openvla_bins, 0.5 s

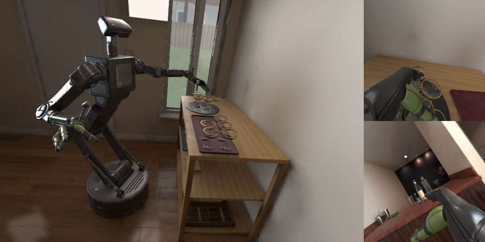R -361 70 616, 79 42 -44, -45 -8 -89, 96, tips 15 -12 123, 21 106 124, 4 106 125, -13 107 122, -28 104 102. L 193 -292 1591, 18 91 -37, -95 7 -30, 96, tips 15 12 123, 21 -105 124, 4 -106 125, -12 -107 121, -27 -101 104. Base. Camera 1386, 9 -90 -42

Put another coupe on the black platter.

128 128 128 128 128 128 255 128 128 128 128 128 128 128 128 128 128 128 128 128 128 128 140 159 53 125 126 130 255 128 128 128 128 128 128 128 128 128 128 128 128 128 128 128 128 128 128
